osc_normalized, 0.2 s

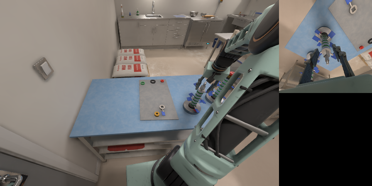R 419 -346 242, 22 -15 -96, 57 82 0, 54. Base. Camera 1 122 680, 70 -10 -71, -15 -99 0

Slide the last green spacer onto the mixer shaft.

[-0.050, 0.184, 0.068, -0.014, -0.024, 0.049, 0.22, 0.000, 0.000, 0.000]
